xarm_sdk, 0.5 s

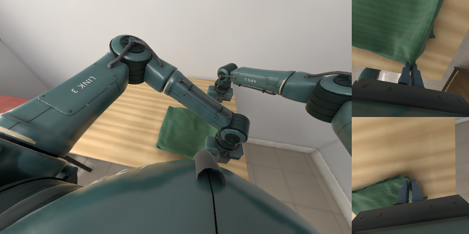R 599 -95 70, 10 0 -100, 1 -100 0, 9. L 304 -100 69, 1 -2 -100, 1 -100 2, 6. Base. Head 12 50. Camera 105 16 525, 63 13 -77, 21 -98 0
right.set_servo_cartesian([598.5, -95.1, 70.4, -179.8, -5.6, 0.6])
right.set_gripper_position(68)
left.set_servo_cartesian([303.7, -99.7, 69.1, 178.8, -0.6, 0.8])
left.set_gripper_position(48)
base.move(0.0, 0.0, 0.0)
head.move(12.0, 50.0)

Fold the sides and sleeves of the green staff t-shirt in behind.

right.set_servo_cartesian([596.5, -75.1, 98.5, -179.8, -5.6, 0.5])
right.set_gripper_position(47)
left.set_servo_cartesian([303.3, -82.2, 97.8, 178.8, -0.5, 0.8])
base.move(0.0, 0.2, 0.0)
head.move(11.9, 49.8)
